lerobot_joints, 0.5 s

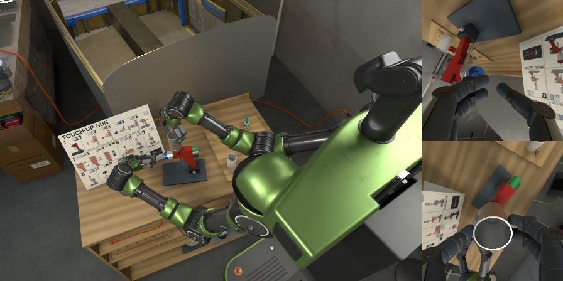R joints -43 49 73 -15 -85 -161, 605 226 1188, 0 0 -100, -94 -34 0, 47, tips 0 -33 145, 12 31 147, -12 32 147. L joints 32 21 88 44 -75 -155, 633 344 1075, 27 -80 -54, 86 45 -25, 11, tips 0 15 146, 12 -13 146, -12 -13 147. Torso joints 736. Base. Camera -84 457 2066, 52 -32 -79, -53 -85 -1
{"right_j1.pos": -42.9, "right_j2.pos": 49.5, "right_j3.pos": 72.8, "right_j4.pos": -14.8, "right_j5.pos": -84.8, "right_j6.pos": -160.7, "right_grip.pos": 38, "right_thumb_x.pos": 0.0, "right_thumb_y.pos": -33.3, "right_thumb_z.pos": 145.3, "right_index_x.pos": 11.5, "right_index_y.pos": 30.8, "right_index_z.pos": 146.5, "right_middle_x.pos": -11.5, "right_middle_y.pos": 31.8, "right_middle_z.pos": 146.9, "left_j1.pos": 31.9, "left_j2.pos": 21.0, "left_j3.pos": 87.7, "left_j4.pos": 43.9, "left_j5.pos": -74.6, "left_j6.pos": -154.6, "left_grip.pos": 9, "left_thumb_x.pos": 0.0, "left_thumb_y.pos": 14.6, "left_thumb_z.pos": 145.6, "left_index_x.pos": 11.5, "left_index_y.pos": -13.3, "left_index_z.pos": 146.4, "left_middle_x.pos": -11.5, "left_middle_y.pos": -13.4, "left_middle_z.pos": 146.8, "t1.pos": 736.0, "forward.pos": 0.0, "left.pos": 0.0, "turn_left.pos": 0.0}

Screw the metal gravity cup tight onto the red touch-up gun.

{"right_j1.pos": -46.1, "right_j2.pos": 56.8, "right_j3.pos": 58.1, "right_j4.pos": -38.3, "right_j5.pos": -98.5, "right_j6.pos": -119.5, "right_grip.pos": 24, "right_thumb_x.pos": 0.0, "right_thumb_y.pos": -19.1, "right_thumb_z.pos": 142.0, "right_index_x.pos": 11.5, "right_index_y.pos": 20.9, "right_index_z.pos": 144.1, "right_middle_x.pos": -11.5, "right_middle_y.pos": 20.9, "right_middle_z.pos": 144.5, "left_j1.pos": 31.9, "left_j2.pos": 21.0, "left_j3.pos": 87.8, "left_j4.pos": 43.9, "left_j5.pos": -74.6, "left_j6.pos": -154.5, "left_grip.pos": 9, "left_thumb_x.pos": 0.0, "left_thumb_y.pos": 14.6, "left_thumb_z.pos": 145.5, "left_index_x.pos": 11.5, "left_index_y.pos": -13.9, "left_index_z.pos": 146.4, "left_middle_x.pos": -11.5, "left_middle_y.pos": -13.3, "left_middle_z.pos": 146.9, "t1.pos": 736.0, "forward.pos": 0.1, "left.pos": 0.1, "turn_left.pos": 0.0}
